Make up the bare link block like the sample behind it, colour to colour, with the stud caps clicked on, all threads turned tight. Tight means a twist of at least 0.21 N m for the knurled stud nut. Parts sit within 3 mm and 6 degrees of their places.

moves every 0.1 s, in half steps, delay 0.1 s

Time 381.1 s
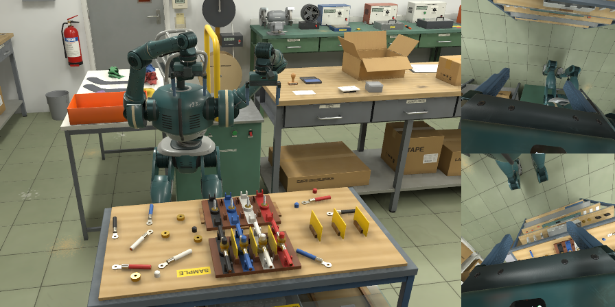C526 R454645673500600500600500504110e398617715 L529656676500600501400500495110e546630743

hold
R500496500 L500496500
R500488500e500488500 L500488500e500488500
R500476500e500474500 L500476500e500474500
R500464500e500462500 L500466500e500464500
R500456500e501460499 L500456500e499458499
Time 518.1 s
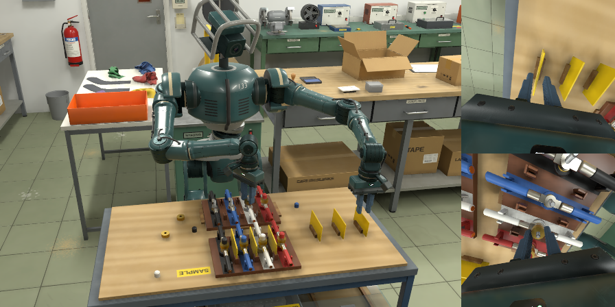C526 R512714583501600500440501580025e437668593 L608710560500600500401500483021e605649635

R500500500500570500500
R500500500500526500500
hold
hold
R500500500500500500510 L499508501
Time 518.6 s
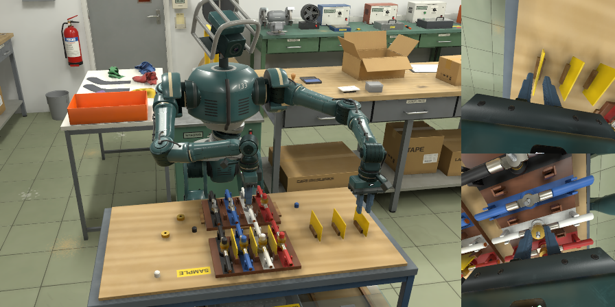C526 R512714583500600500490500599025e438670594 L608710560500600500401500483021e605649635

R500500500500492500508 L496516501
R500500500500450500500 L497522500
R500500500500404500500 L497524500
R500500500500384500500 L500520500
R500500500500382500500 L500510500500500500479
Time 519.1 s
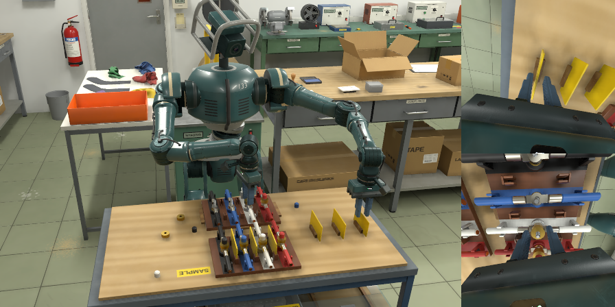C526 R512714583500600500454500589033e438668593 L608714560500600500401500483021e605651635

R500500500500382500500 L500504500
R500500500500380500500
R500500500501380499500
R500500500501380499500
R500498500499380499500
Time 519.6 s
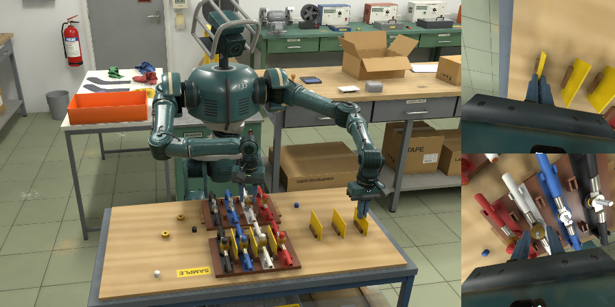C526 R512714583500600500400500498033e437663592 L608716560500600500401500483003e605652635

R500498500500380500500
R500500500500380500500
R500500500500380500500
R500500500500380500500
R500500500501390499484
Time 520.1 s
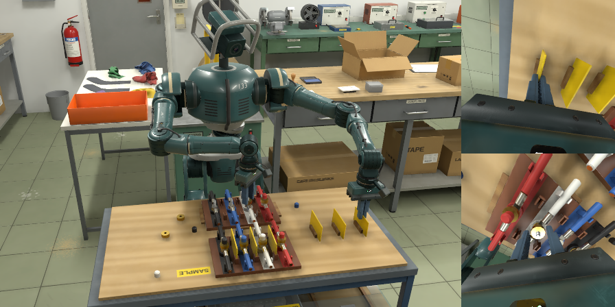C526 R511714583500600500469500405033e437658591 L608716560500600500401500483003e605652635

R500500500501432499500
R500500500500474500500
hold
R500500500500508500500
R500500500500550500500
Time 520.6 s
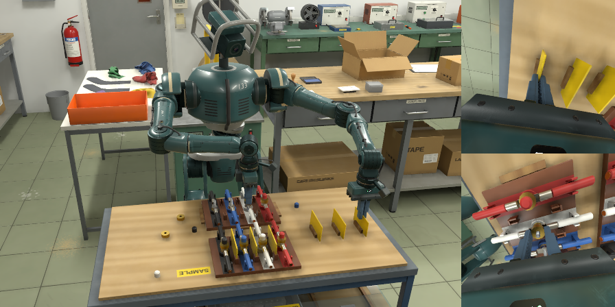C526 R512713583500600501511501401025e437657590 L608716560500600500401500483003e605652635

R500500500500594500490
R500500500500614500500
R500500500500616500500
R500500500500618500500
R500500500500618500500e501520504
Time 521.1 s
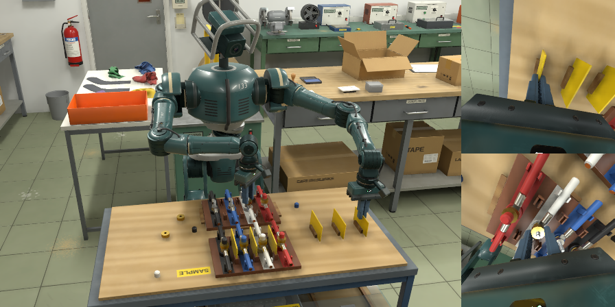C526 R512713583501600500437501423025e437660591 L608716560500600500401500483003e605652635

R500500500500618500500
R500500500501616501500
R500500500501616501500
R500500500499618501500
R500500500499618501500
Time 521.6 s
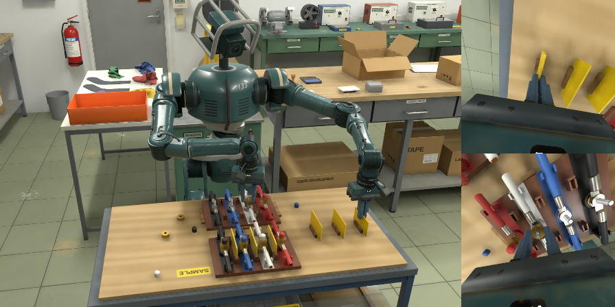C526 R512714583501600500402501521025e437664592 L608716560500600500401500483003e605652635

R500500500500616500500
R500500500500616500500
R500500500500610500500
R499500501500570500500
hold
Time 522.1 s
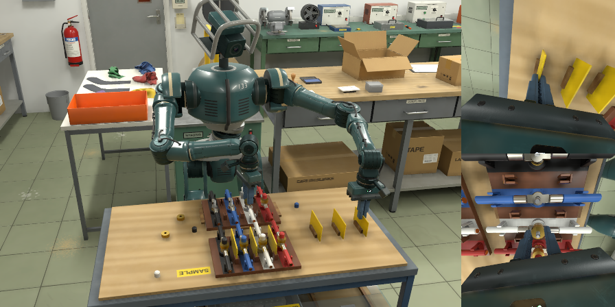C526 R512714583500600499471501596026e438669593 L608716560500600500401500483003e605652635

hold
hold
R500500500501502501510
R500500500501502501507
hold
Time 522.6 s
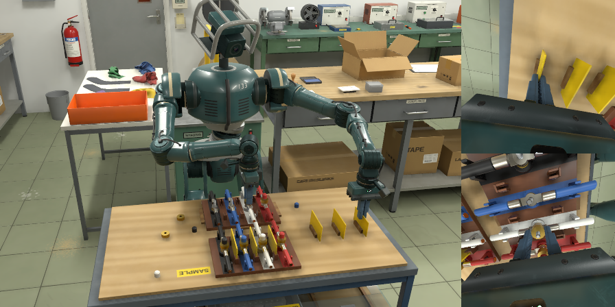C526 R512714583500600500482500598031e438669594 L608716560500600500401500483003e605652635

hold
R494488500499494499500 L500486500
R483468497499484499500 L499464501e504478499
R460460492501458499500 L482438504e509468506
R428468485503420500500 L454418513e514462514
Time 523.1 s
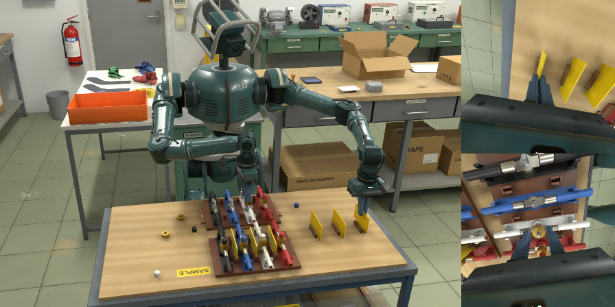C526 R509709582500600499473501596033e436668593 L607711560500600500401500483003e605650635

R405482480500398500507 L424418521
R398494482500390500500 L403434528
R398502482500388500500 L389452531
R401508481501388501500 L384472533
R401518481501388501500 L379482533e490492487
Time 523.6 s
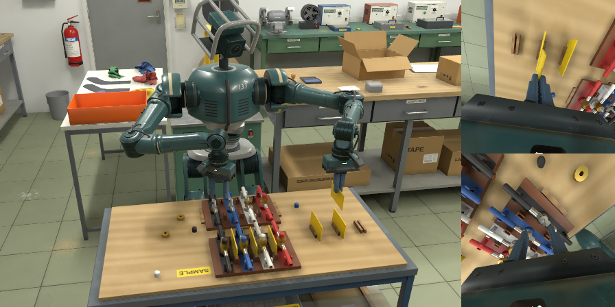C526 R483706577501600500406501533040e413662594 L584693567501600500401501483003e608642638

R399528480500388500500 L376488533e481492476
R401540481500392500500 L377490534e474490469
R406550481500396500500 L379492536503500503500e468494464
R425546485500414500500e448506536 L380492534e461494462
R450534491500442500500 L380492531e457494458
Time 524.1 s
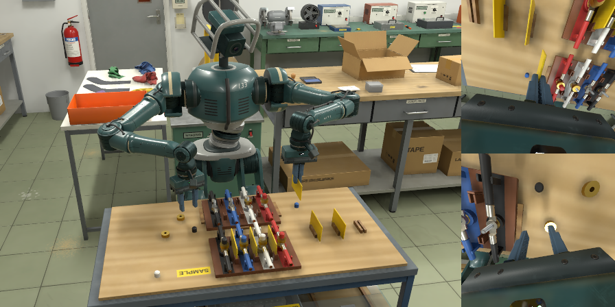C526 R457716572500600500421500439040e391660604 L550690576500600500401501483003e602640632

R473520493500468500500 L383498531e447494454
R490506496 L389504531
L410530527
R500498500499500501500 L442564516
L473576507
